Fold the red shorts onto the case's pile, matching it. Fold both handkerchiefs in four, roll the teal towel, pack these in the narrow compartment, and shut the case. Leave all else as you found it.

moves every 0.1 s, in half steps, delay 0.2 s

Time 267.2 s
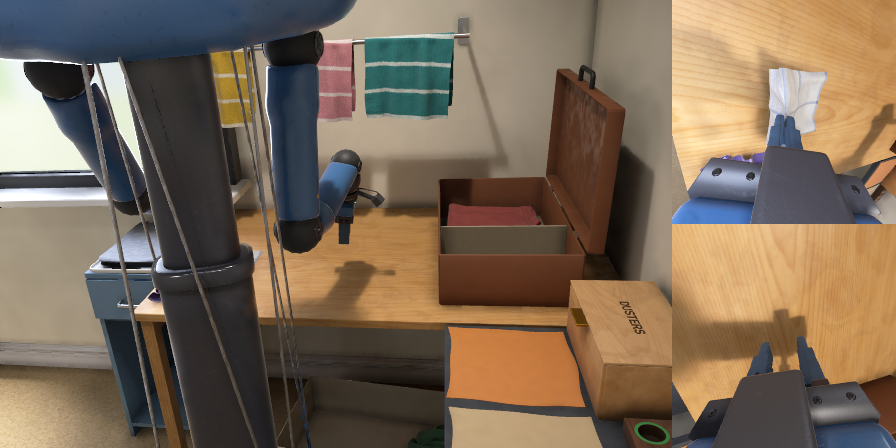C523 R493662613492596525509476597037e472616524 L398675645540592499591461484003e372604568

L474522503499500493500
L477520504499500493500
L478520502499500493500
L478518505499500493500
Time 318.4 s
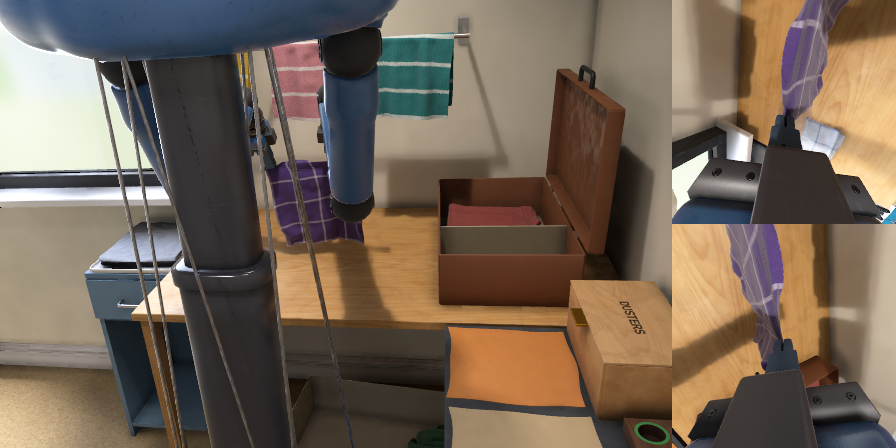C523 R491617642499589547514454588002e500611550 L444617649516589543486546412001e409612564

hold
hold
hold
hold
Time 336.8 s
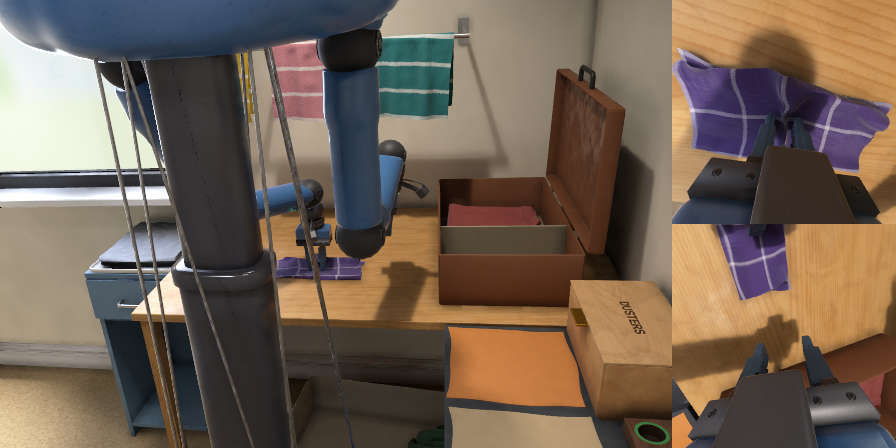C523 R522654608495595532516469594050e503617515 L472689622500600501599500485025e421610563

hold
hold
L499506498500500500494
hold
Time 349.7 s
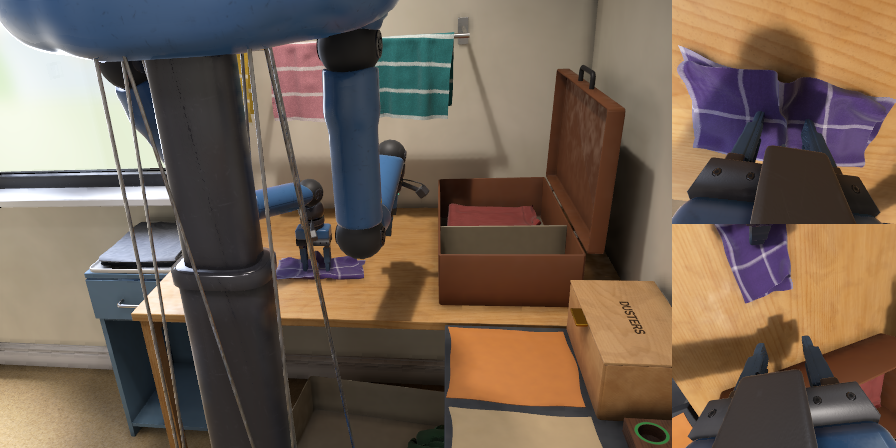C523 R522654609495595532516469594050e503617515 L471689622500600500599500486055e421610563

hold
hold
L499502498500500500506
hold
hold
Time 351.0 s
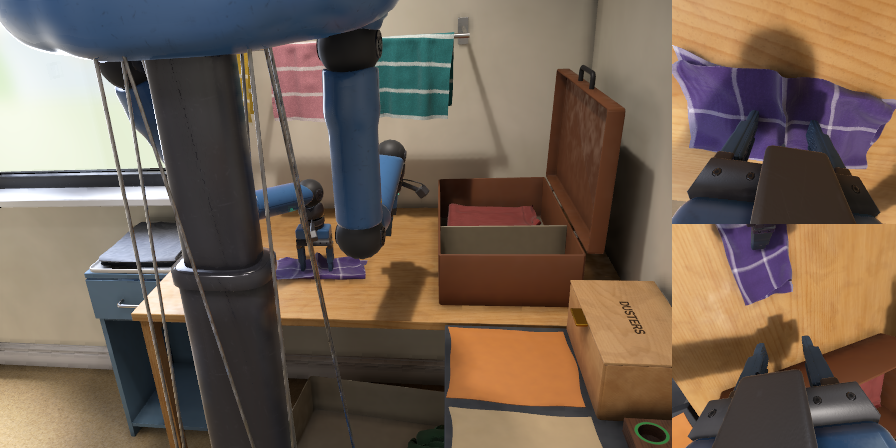C523 R522654609495595532516469594050e503617515 L472689622500600500599500486073e421610563

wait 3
L497504500
hold
L499502498
hold
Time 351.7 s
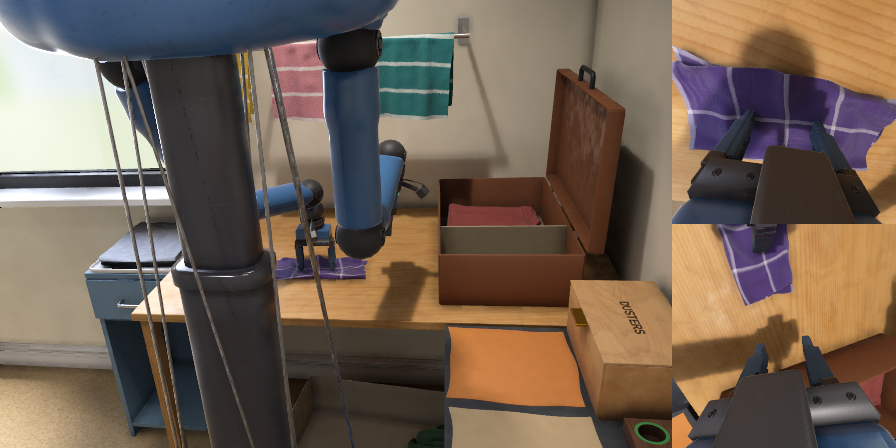C523 R522654609495595532516469594050e503617515 L472689622500600500599500486080e421610563

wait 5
L497504500
hold
hold
L500502500
hold
hold
L499504498
hold
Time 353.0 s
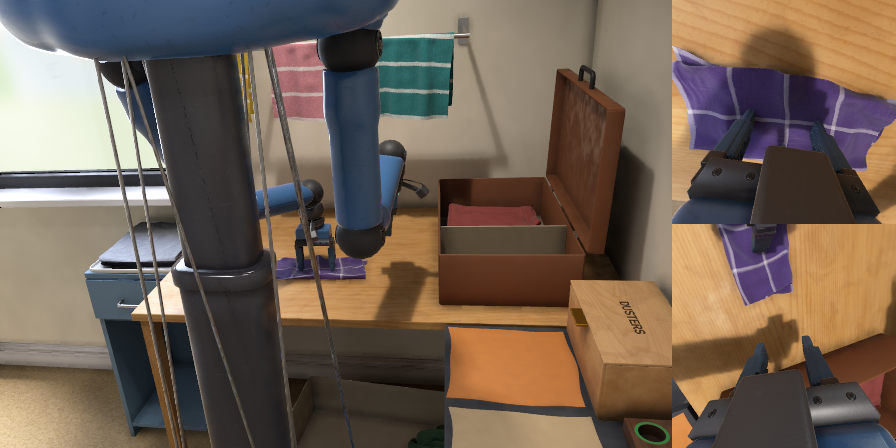C523 R522654609495595532516469594050e503617515 L472689622500600500599500486080e421610563

L499502498
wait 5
L498504501
hold
L499502498
hold
hold
hold
hold
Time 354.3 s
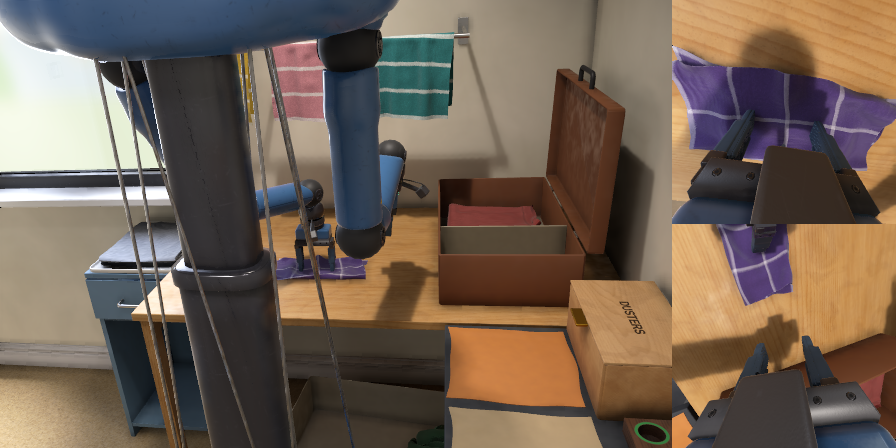C523 R522654609495595532516469594050e503617515 L472689622500600500599500486080e421610563

hold
hold
L500504500
hold
hold
L497502500
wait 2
L500504500
hold
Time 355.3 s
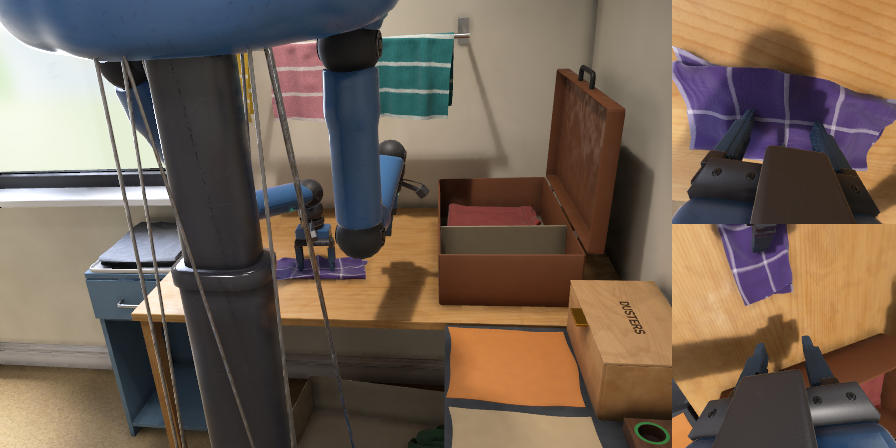C523 R522654609495595532516469594050e503617515 L471689622500600500599500486080e421610563

L500502500
hold
hold
hold
hold
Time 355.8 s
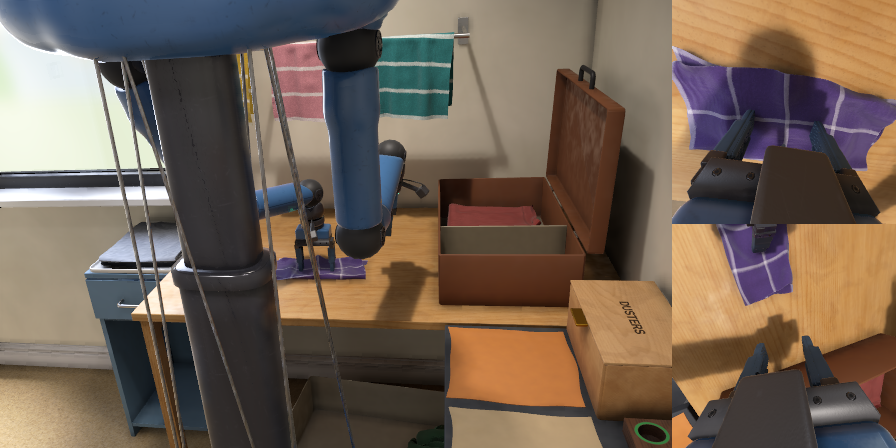C523 R522654609495595532516469594050e503617515 L471689622500600500599500486080e421610563

hold
L500502500500500500506
hold
hold
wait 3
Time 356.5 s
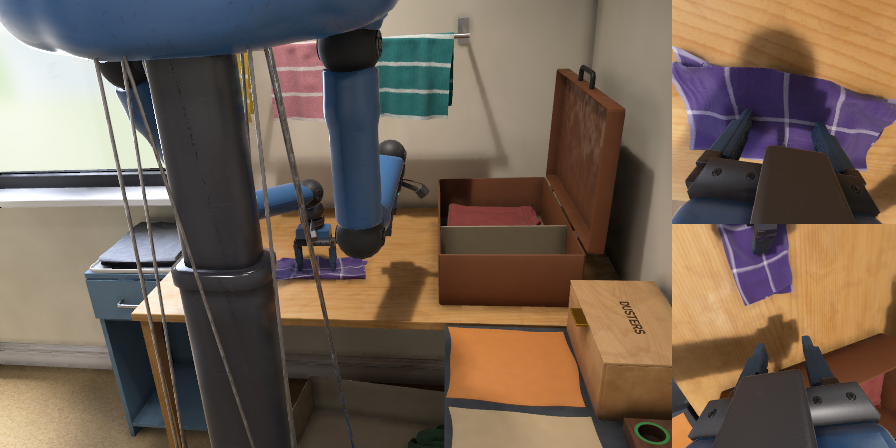C523 R522654609495595532516469594050e503617515 L472689622500600500599500486086e421610563

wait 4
L499504498500500500494
hold
hold
hold
L500506500
hold
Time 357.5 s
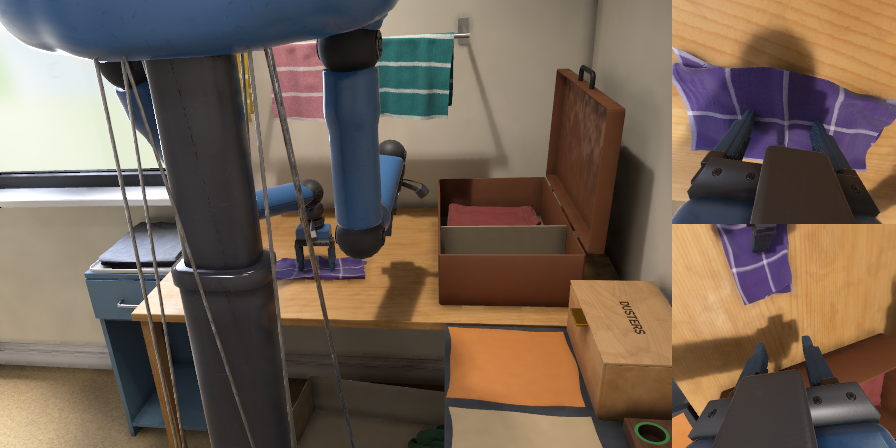C523 R522654609495595532516469594050e503617515 L472689622500600500599500486080e421610563

L497504500500500500495
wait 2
L499506498
L499506498500500500494
hold
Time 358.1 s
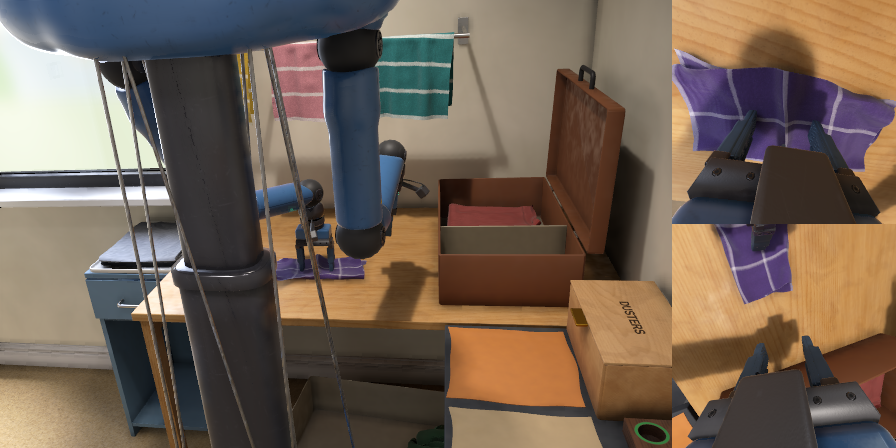C523 R522654609495595532516469594050e503617515 L471689622500600500599500486075e421610563

L500504500
hold
L499504498500500500494
L497506500
hold
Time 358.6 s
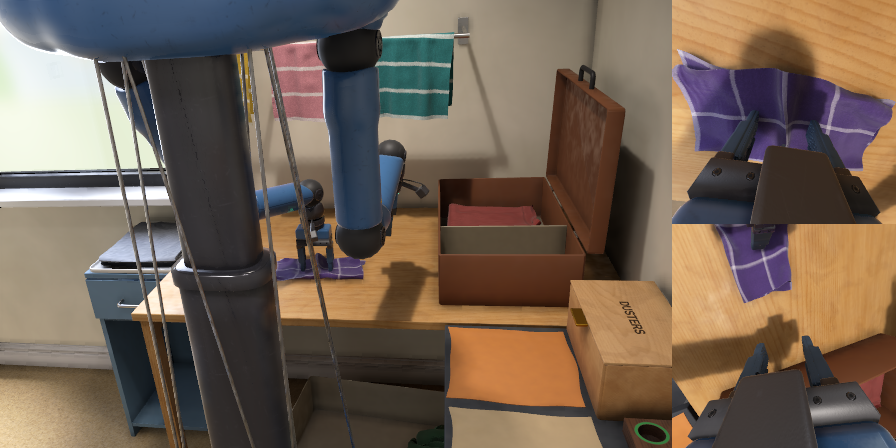C523 R522654609495595532516469594050e503617515 L472689622500600500599500486063e421610563

L499504498
L499504498500500500495
hold
hold
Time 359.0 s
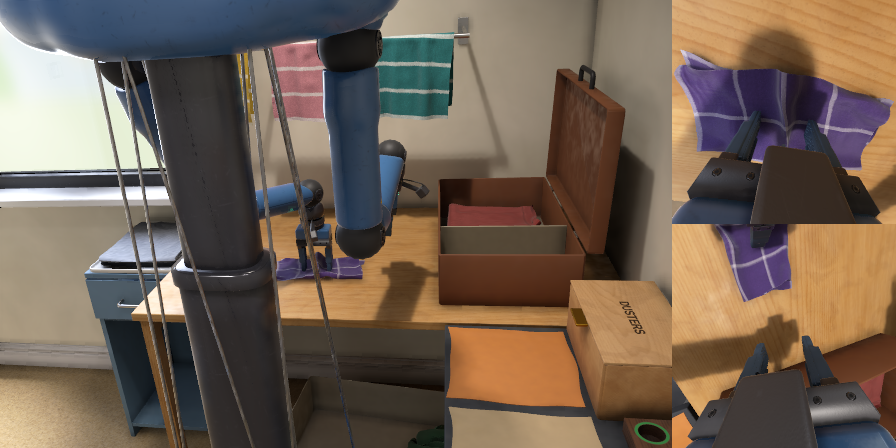C523 R522654608495595532516469594050e503617515 L472689622500600500599500486058e421610563

L498506501
L498506501500500500494
hold
L499504498
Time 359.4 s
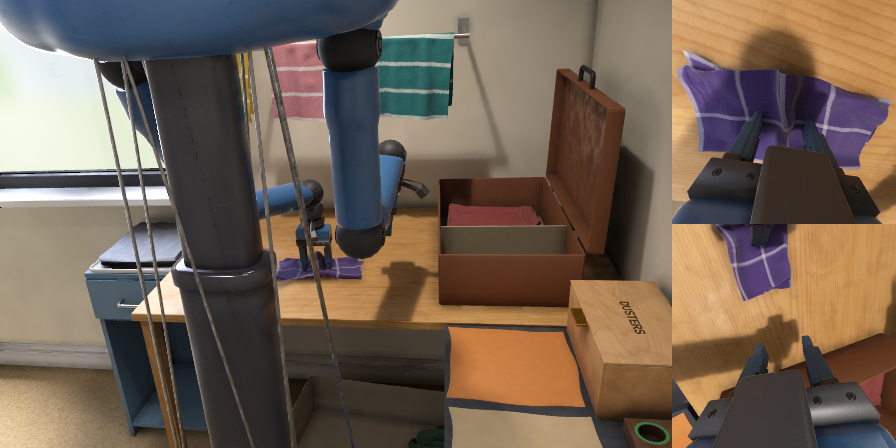C523 R522654608495595532516469594050e503617515 L471689622500600501599500486053e421610563

hold
L499506498498500501495
hold
hold
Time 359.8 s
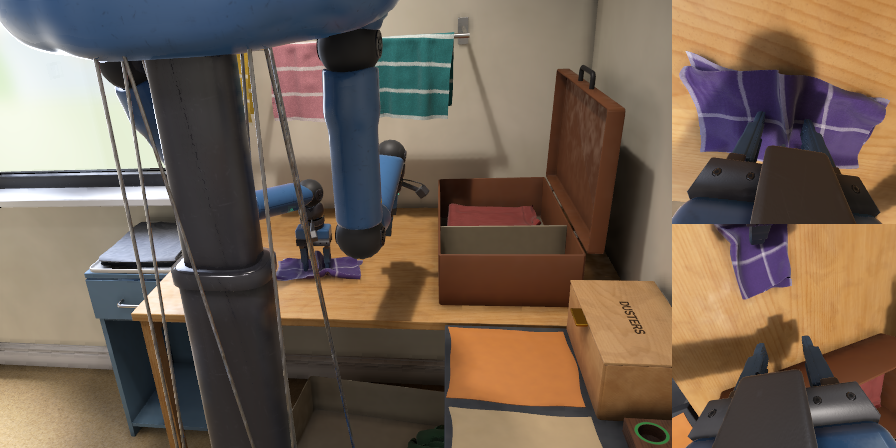C523 R522654609495595532516469594050e503617515 L472689622500600500599500486048e421610563

hold
L499506498500500500500
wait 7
L499504498
hold
L499506498
hold
hold
hold
hold
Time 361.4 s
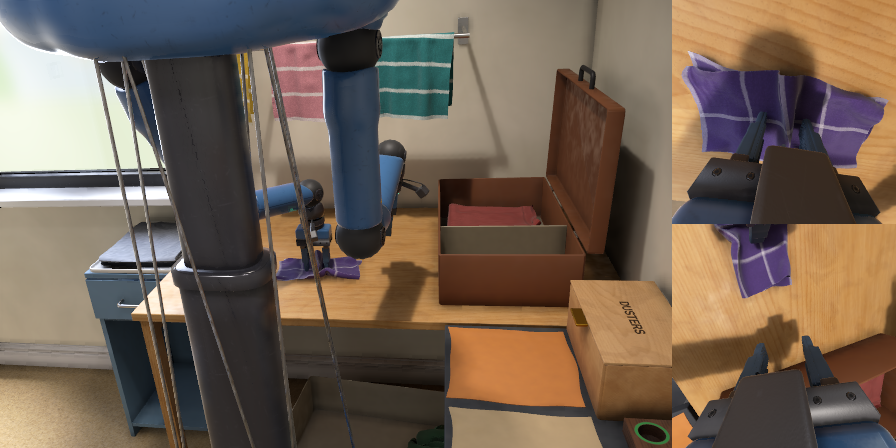C523 R522654609495595532516469594050e503617515 L472689622500600500599500486048e421610563

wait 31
L499504498500500500494
hold
L499506498
hold
hold
hold
L499506498500500500494
hold
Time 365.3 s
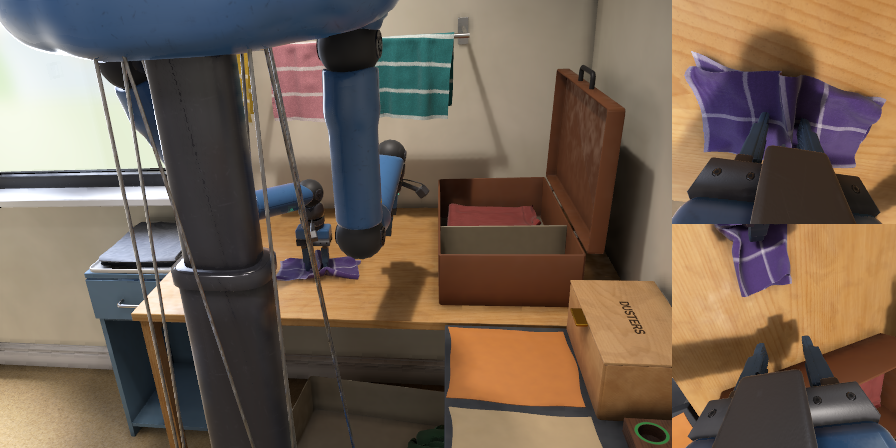C523 R522654608495595532516469594050e503617515 L472689622500600501599500486042e421610563

hold
hold
L499506498497500500495
hold
L497506500500500500500
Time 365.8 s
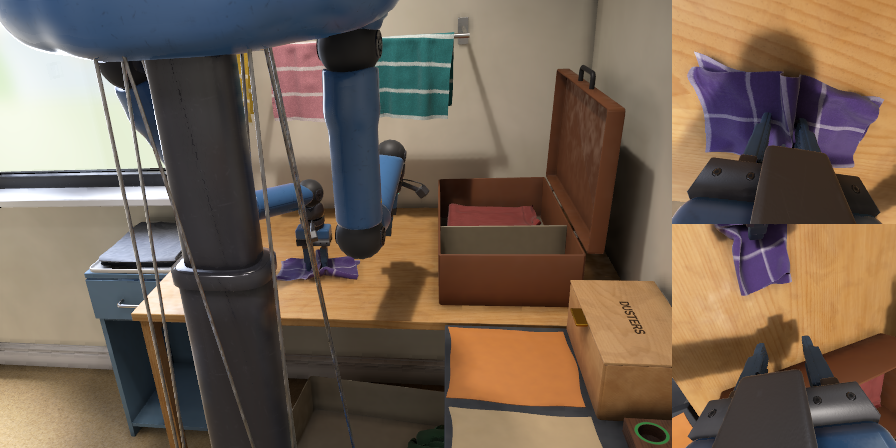C523 R522654609495595532516469594050e503617515 L472689622500600500599500486031e421610563

hold
hold
hold
hold
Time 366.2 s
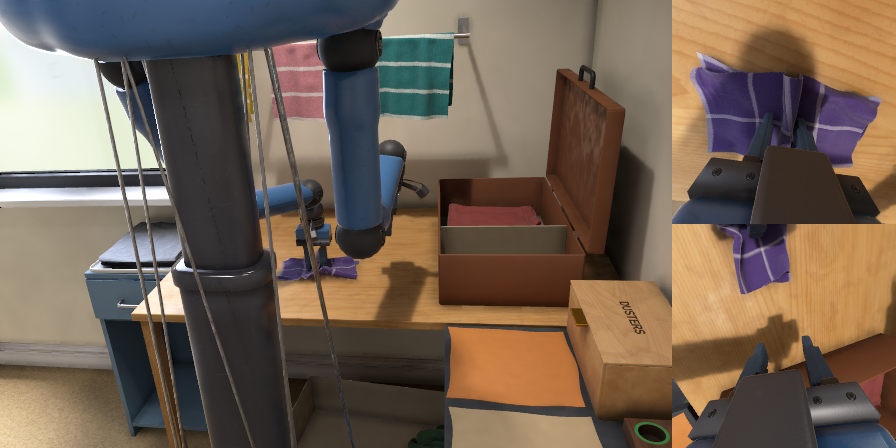C523 R522654608495595532516469594050e503617515 L472689622500600500599500486031e421610563

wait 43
L499506498500500500494
hold
hold
hold
hold
hold
L499506498500500500494
hold
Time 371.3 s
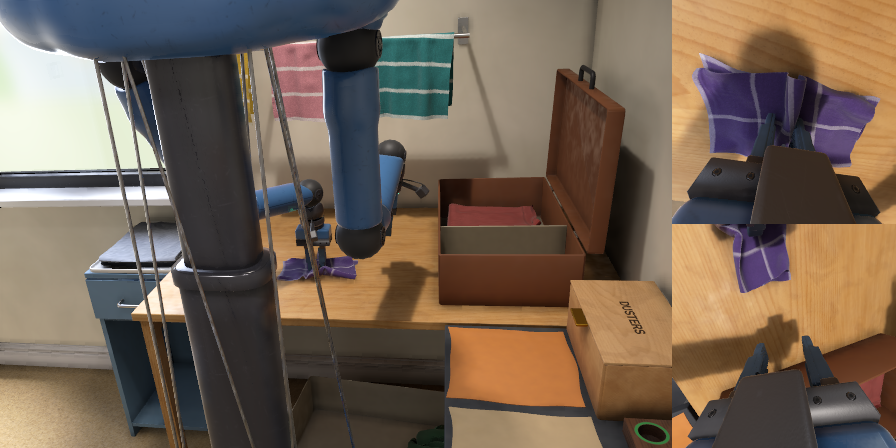C523 R522654609495595532516469594050e503617515 L471689622500600500599500486025e421610563

hold
hold
L499506498500500500494
hold
hold
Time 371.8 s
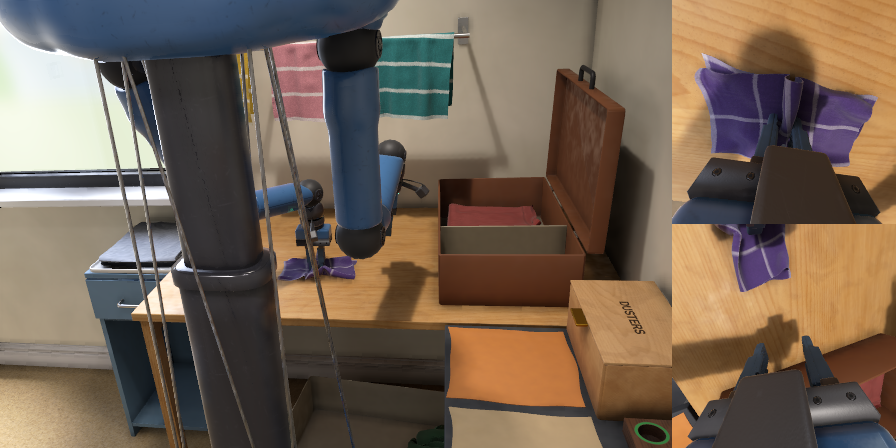C523 R522654609495595532516469594050e503617515 L471689622500600500599500486014e421610563

hold
L499506498498500501493
L499506498498500501493
hold
hold
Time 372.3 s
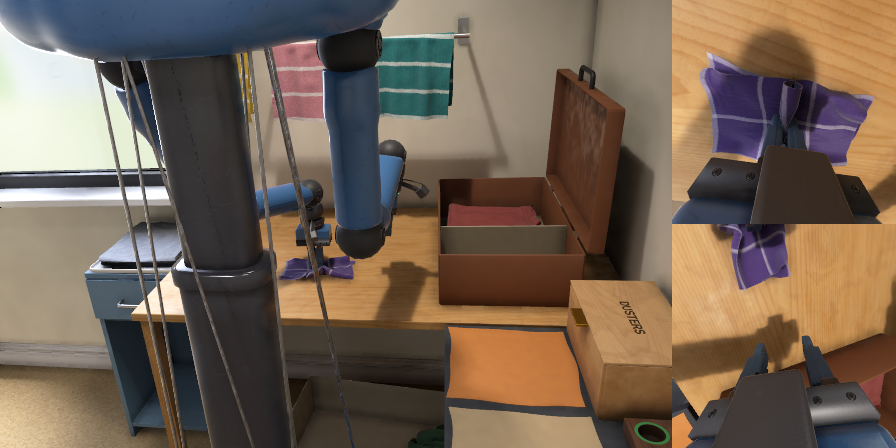C523 R522654608495595532516469594050e503617515 L472689622500600500599500486009e421610563

hold
hold
hold
L498508501
hold
L499506498
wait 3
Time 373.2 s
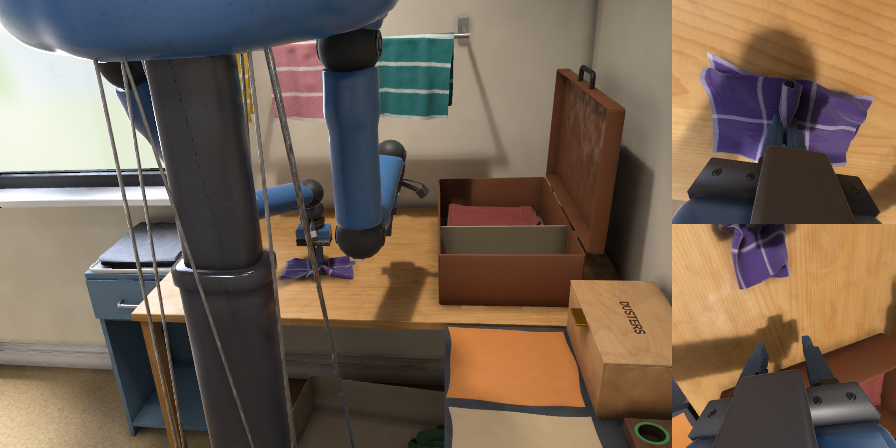C523 R522654608495595532516469594050e503617515 L472689622500600500599500486009e421610563

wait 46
L497502500
L497500500
L500500500
hold
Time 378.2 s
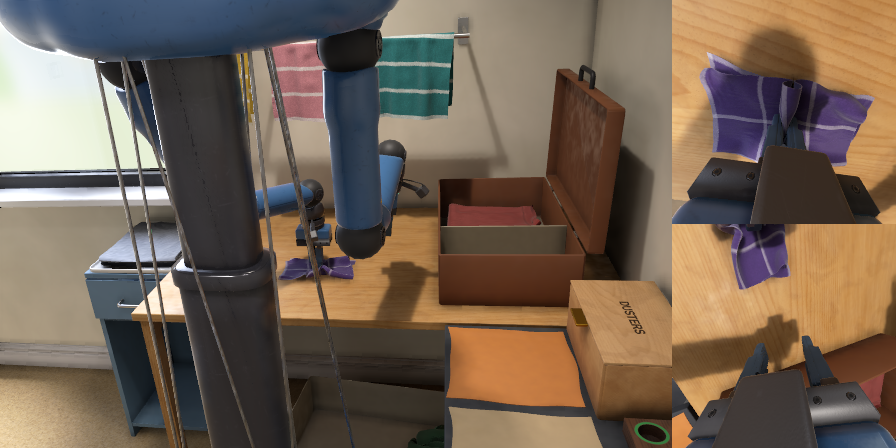C523 R522654609495595532516469594050e503617515 L471689622500600500599500486009e421610563

hold
hold
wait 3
L499484498
L496468498
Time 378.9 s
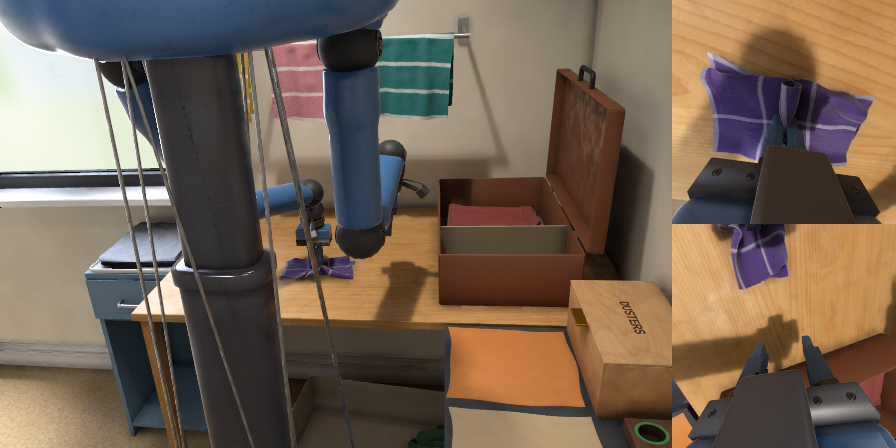C523 R522654609495595532516469594050e503617515 L471688622500600500599500486009e421610563

L497464500
L497466500
L496466498
L496464498
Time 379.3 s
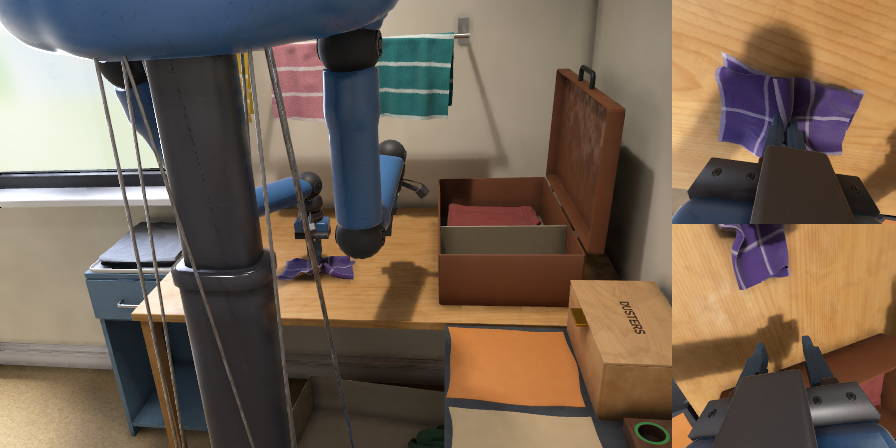C523 R522654609495595532516469594050e503617515 L471681622500600500599500486008e420611561

L497464500
L497466500
L495466497502502499500
L492468496
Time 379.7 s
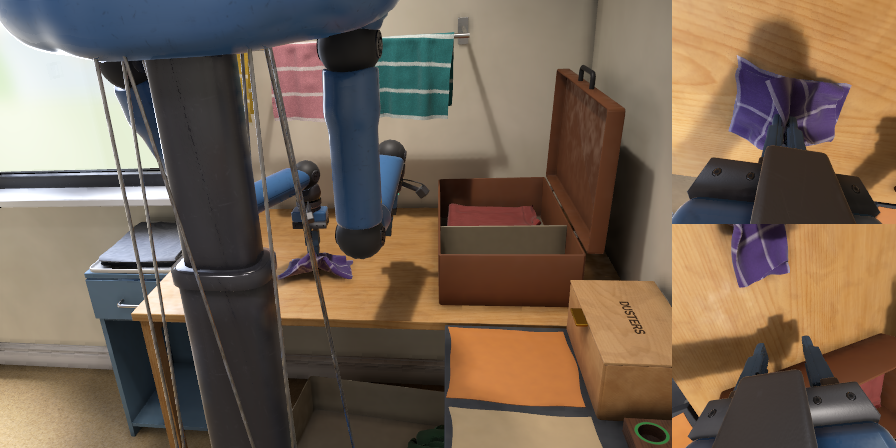C523 R522654609495595532516469594050e503617515 L470673621500600500599500486008e419611560

L485472494
L481472493
L477476491
L474478490502500499500
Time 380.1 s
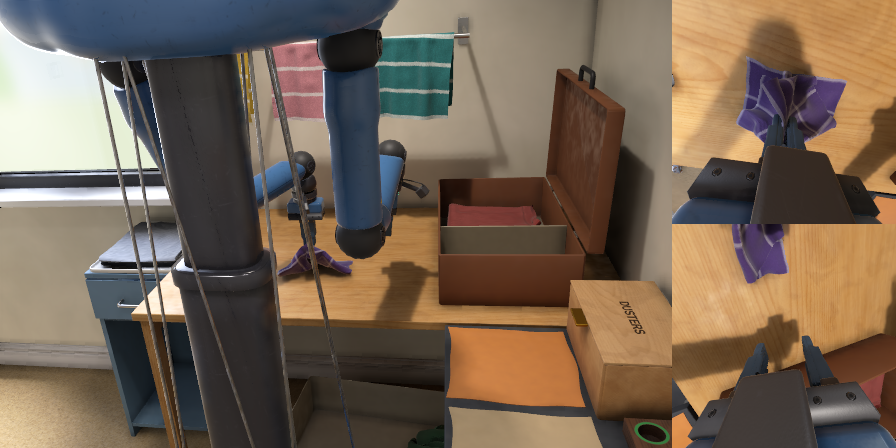C523 R522654609495595532516469594050e503617515 L467667620501600501599500485008e416613558

L474478490
L474478490501502502500
L474476490501502502500
L474478490
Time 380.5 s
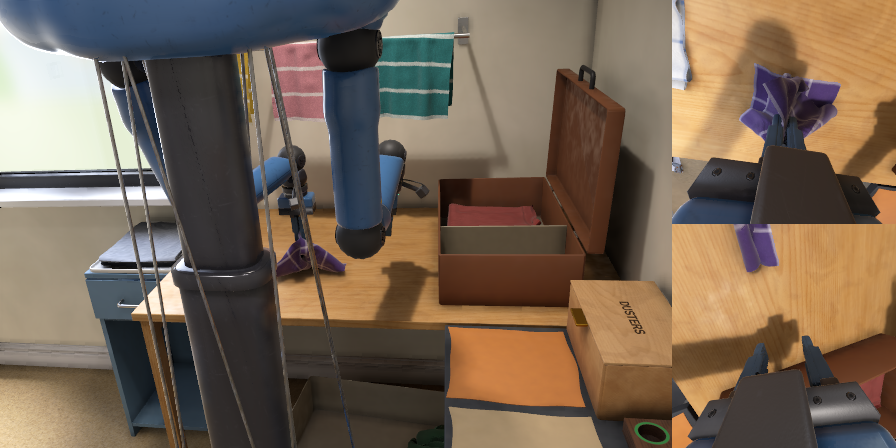C523 R522654609495595532516469594050e503617515 L461662618501600502599499485008e412614554

L474478490502500499500
L474480490
L484488493
L496496498501500502500
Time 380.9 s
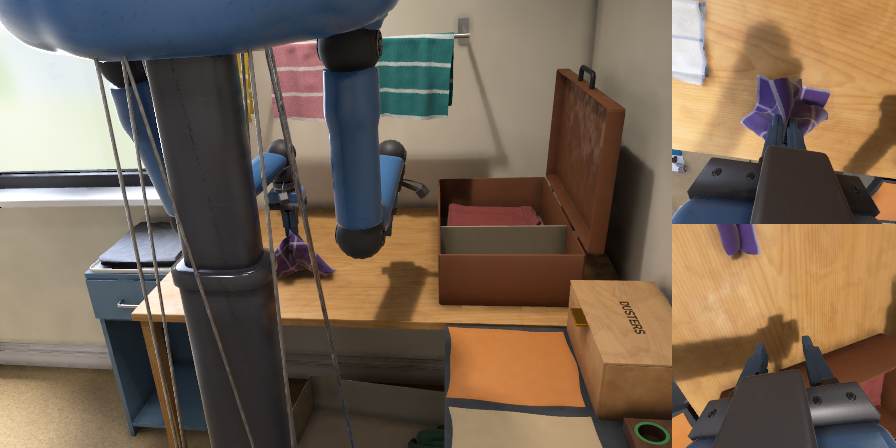C523 R522654609495595532516469594050e503617515 L456657616502600503599499484008e409615551

L500500500
hold
hold
hold
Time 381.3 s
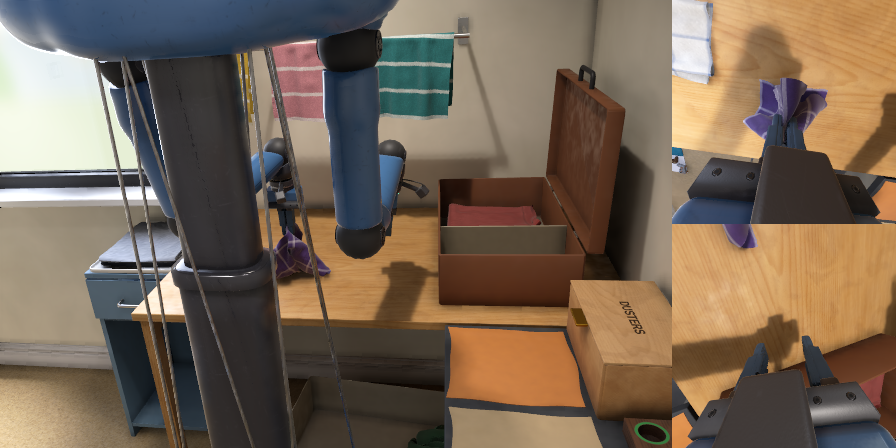C523 R522654609495595532516469594050e503617515 L455657616501600504599500484008e408615550

hold
hold
hold
hold
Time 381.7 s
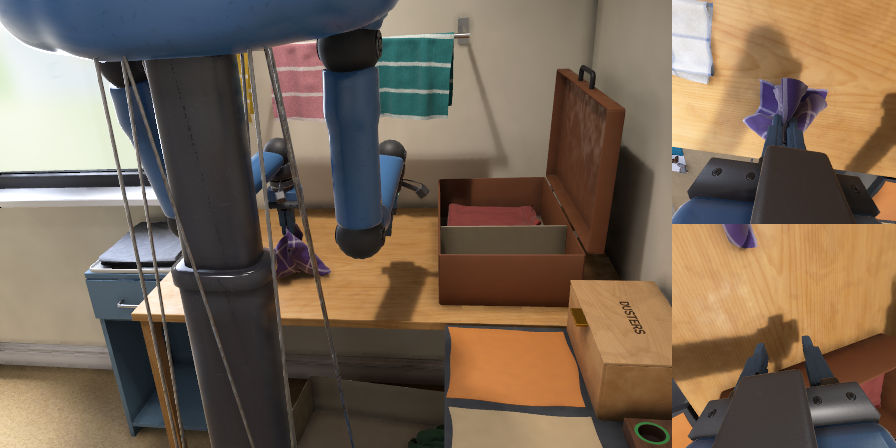C523 R522654609495595532516469594050e503617515 L455657616501600504599500484008e409615550

hold
hold
hold
L499508483
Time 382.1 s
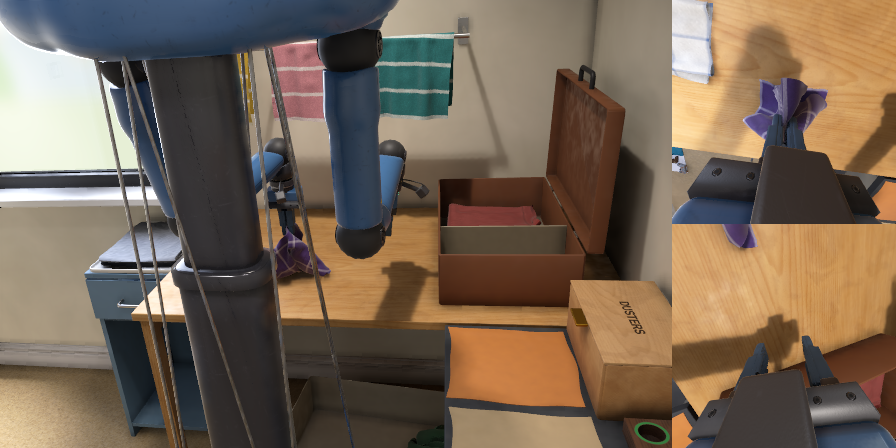C523 R522654609495595532516469594050e503617515 L455657616501600504599500484008e409615550

L496518464497500500500
L495522457496502501500
L497522459
L498524460497500500500
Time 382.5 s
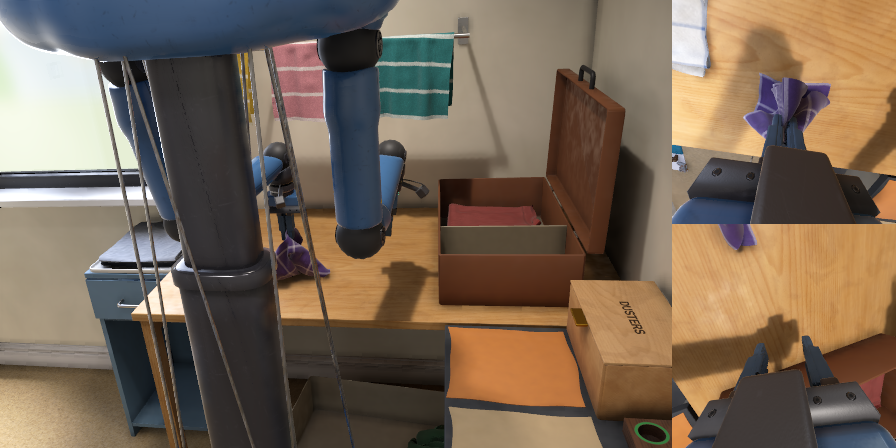C523 R522654609495595532516469594050e503617515 L454660609500600502599500484008e406616546

L497526461496500501500
L498528466494500502500
L497532468494500499500
L499534470494500499500
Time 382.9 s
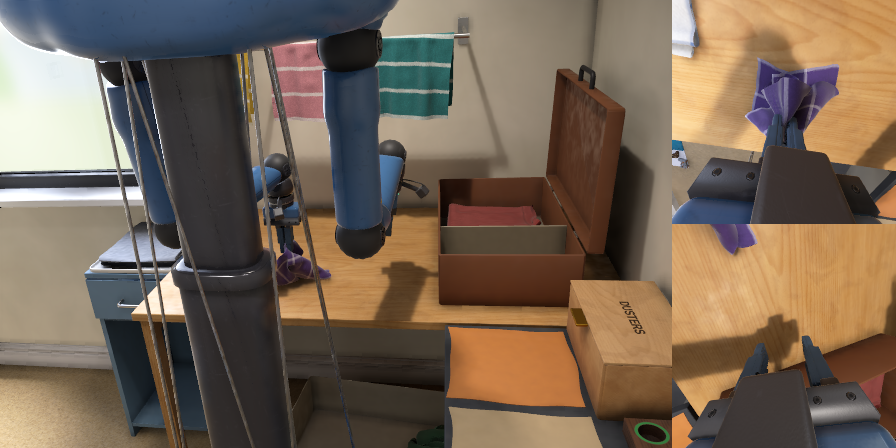C523 R522654609495595532516469594050e503617515 L454666601499600499599500484008e403617542

L497536468494500502500
L497536471496500501500
L498536473494500499500
L498536473493500501500
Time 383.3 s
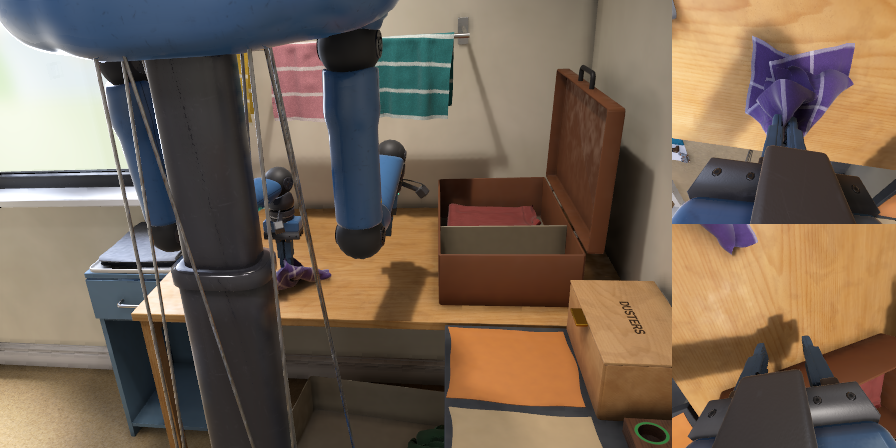C523 R522654609495595532516469594050e503617515 L454674595499600495599500483008e400617538

L498532473496500501506
L499520483497500500500
hold
hold
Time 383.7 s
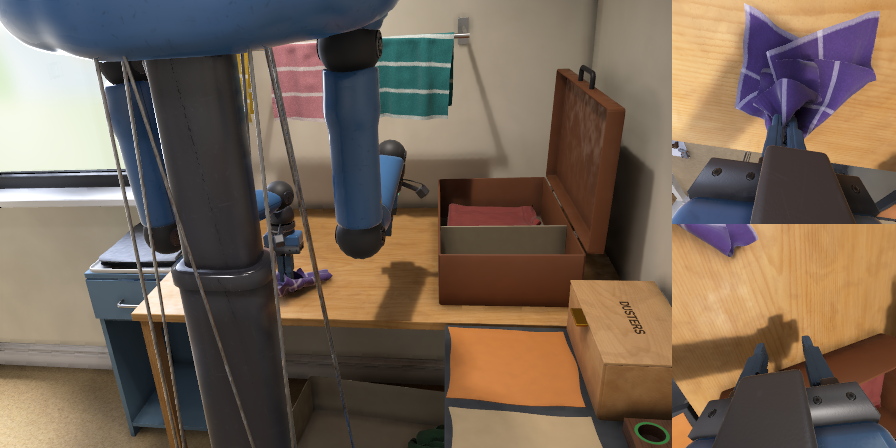C523 R522654609495595532516469594050e503617515 L453680589499600491599500483008e399617537

hold
hold
L500500500500500500515
hold
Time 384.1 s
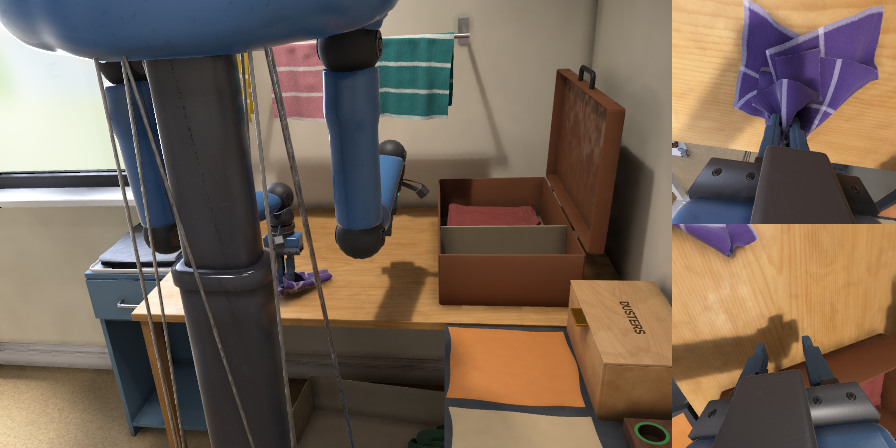C523 R522654609495595532516469594050e503617515 L453680589499600491599500483014e399617537

hold
hold
L500500500500500500515
hold
hold
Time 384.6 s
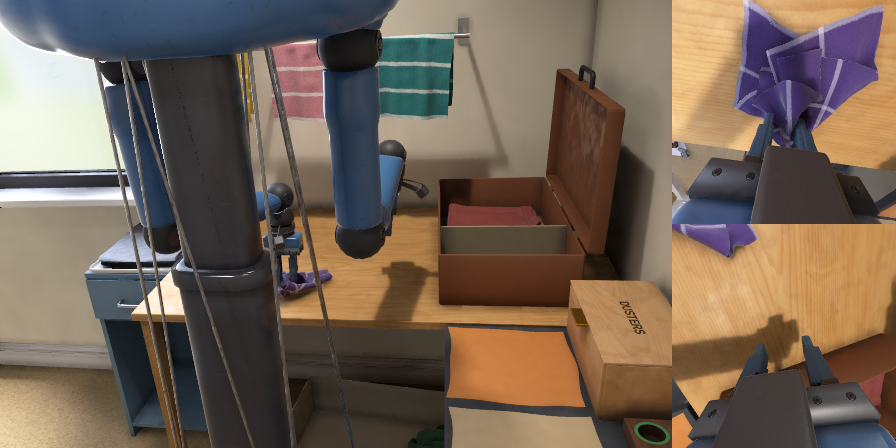C523 R522654609495595532516469594050e503617515 L453681589499600491599500483036e399617537

hold
L500494500
L498476504503506500500
L494458508507512499497
L493448511509514498500
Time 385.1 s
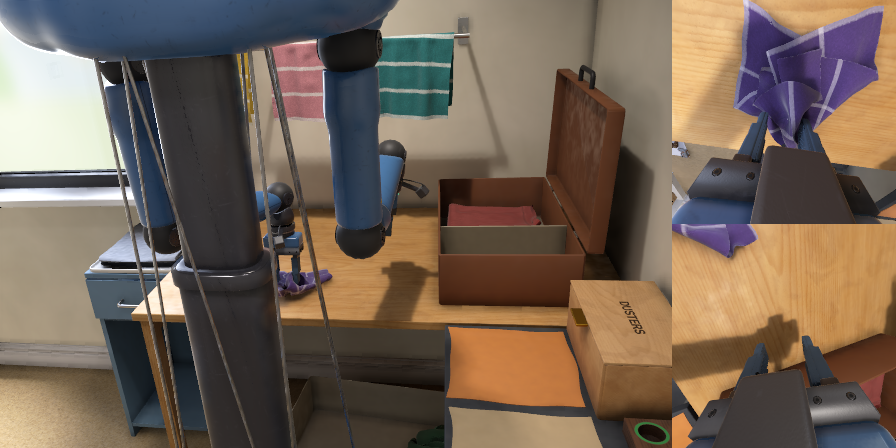C523 R522654609495595532516469594050e503617515 L453679590499600491599500483044e399617537

L493446511506516498500
L493448511506516498500
L495452509507514499500
L497470505
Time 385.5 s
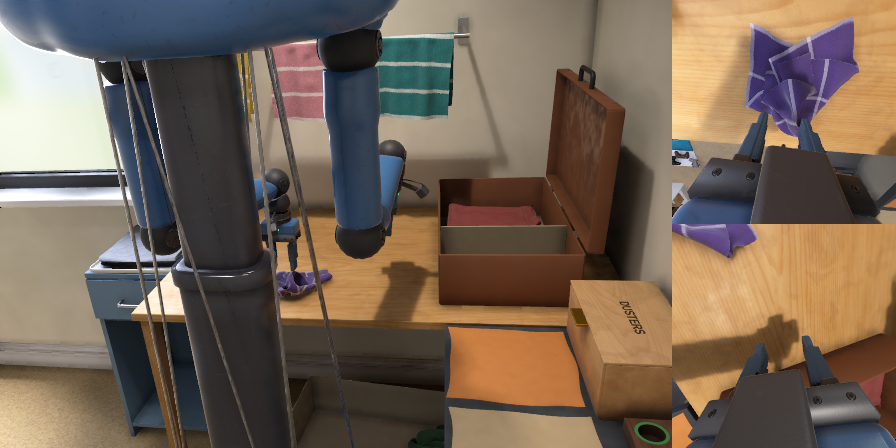C523 R522654609495595532516469594050e503617515 L452668592500600497596499472041e397617535

hold
hold
hold
hold
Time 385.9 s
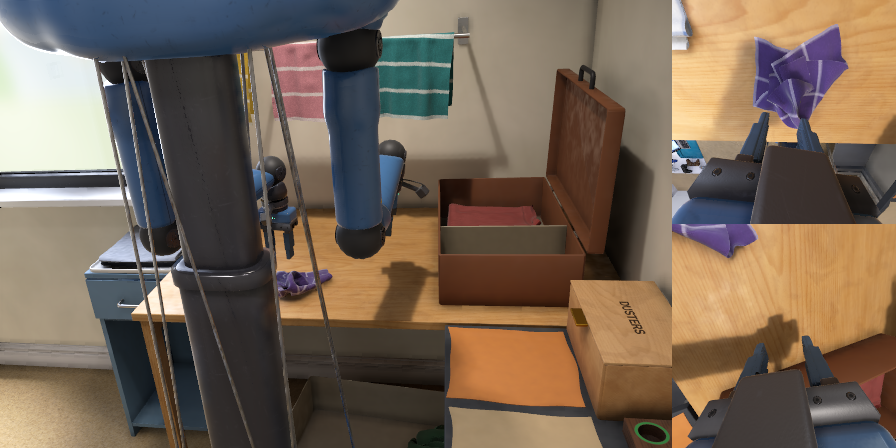C523 R522654609495595532516469594050e503617515 L451663593500600500594500467041e397617535

hold
R485506504497496500500 L499504508502516499500
R470514507493492501497 L497508518502530496500
R465516508493492501500 L494508521502532496500
R465516508493492501500 L494508521502532496500
R465514508494492502500 L495510519502534496500
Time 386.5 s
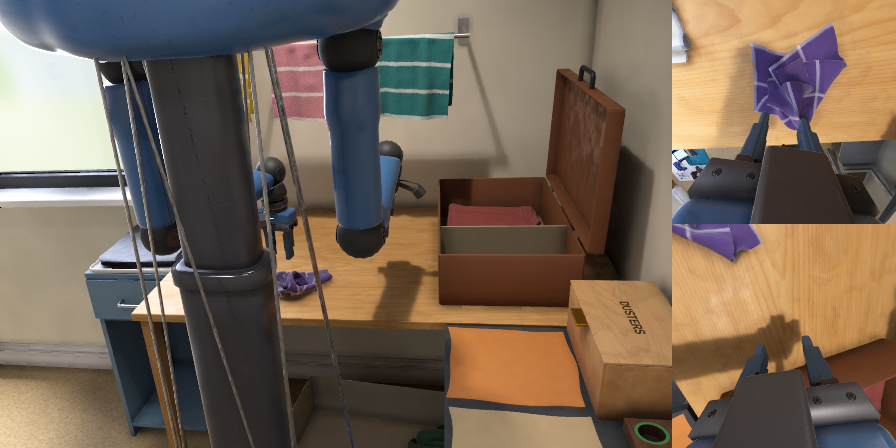C523 R518656609493596529513472595050e504617517 L451664595502600500589499454041e398617536

R464516507494492502500 L495510519502534496500
R464516507493492501500 L495508519502532496500
R465516508491490502500 L495508519500532497497
R465514508491490502500 L495508519500532497500
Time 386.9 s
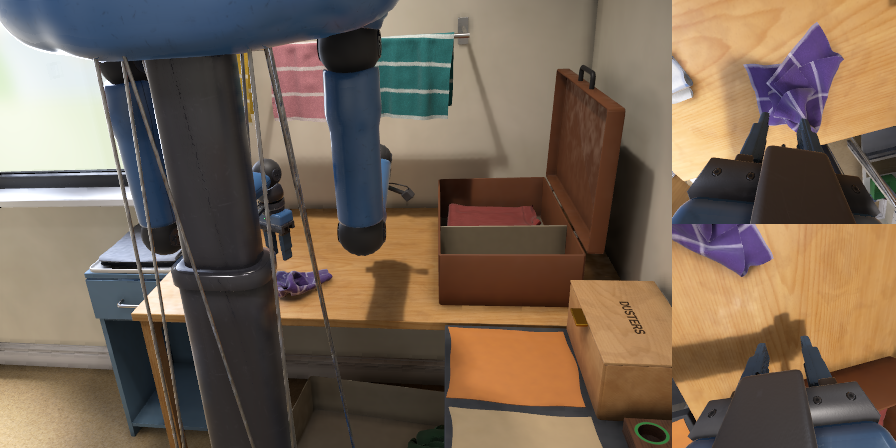C523 R510660611491597523507477597047e504617520 L450666600505600501574497433041e398617537

R467514507493492501497 L495508519502534496500
R467516507494492502500 L495508519503534497500
R465516508494492502500 L494508518503532497500
R464514507493492501500 L494510518502532496500
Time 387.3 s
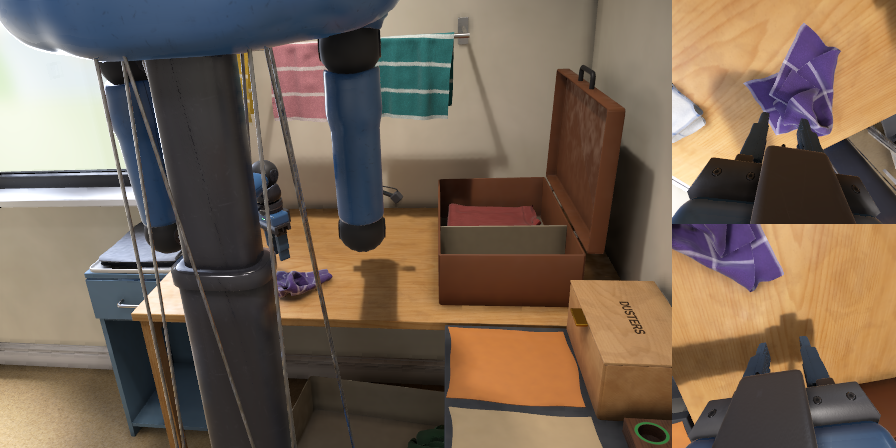C523 R503663613489598517500483599044e505617524 L448668604508600500555496416038e400617539

R467514507493492501500 L495510519502532496500
R467516507493492501500 L495508519502534496500
R465516508493492501497 L495508519500534497500
R465514508494492502500 L495508519502532496500
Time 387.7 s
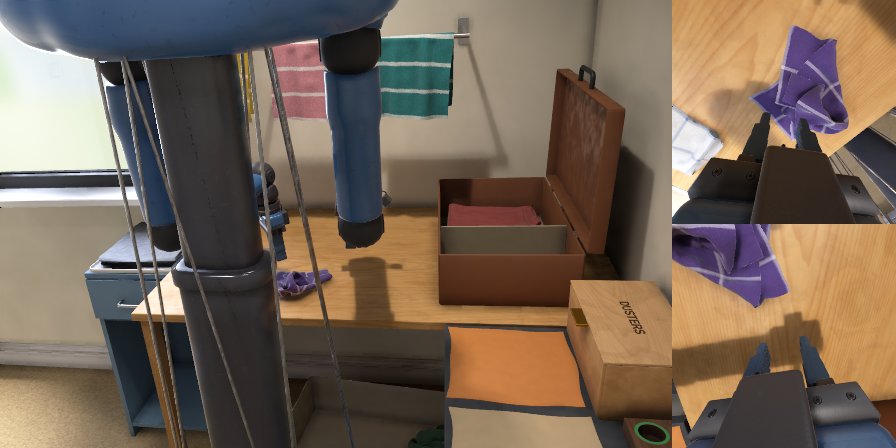C523 R495667614488599511494489599044e504616529 L447670608510599499532496405038e401617541

R465514508493492504500 L494508518502532496500
R465514508493492501496 L494508518502534496500
R465514505493492501500 L495508519502534496500
R467514507493492501500 L494510518502532496500
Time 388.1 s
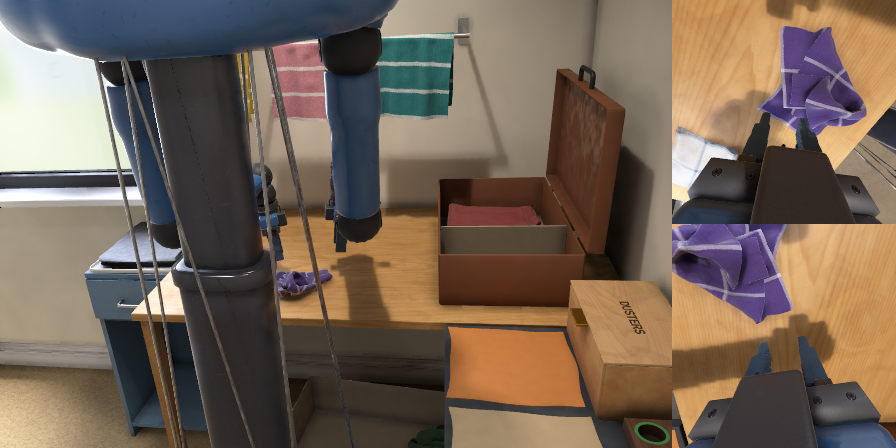C523 R487670616486599504488494599040e502616535 L446672613513599497507496400038e402617544

R467516507493492501500 L494510518502532499500
R465516508494492502500 L495508519502534499500
R470514507494492502497 L494506518502530496500
R481506503496496501497 L496504511500518497500
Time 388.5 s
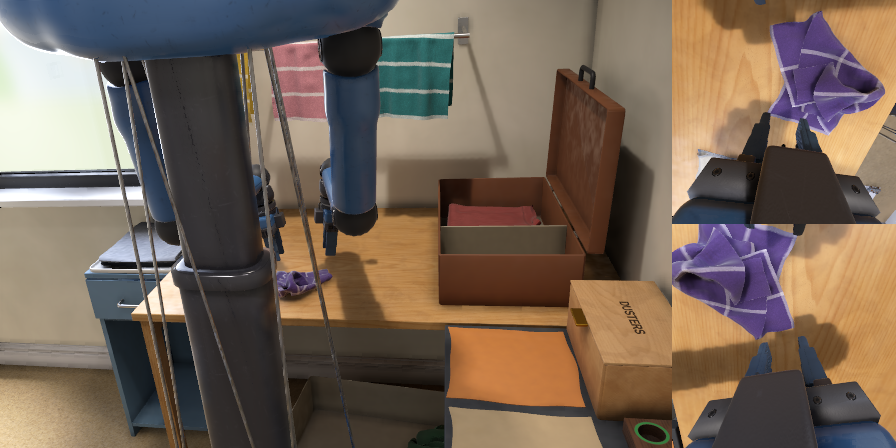C523 R479674617486599498482500598040e500614541 L445675617514599495481497402038e403616548

R493500501
hold
hold
hold
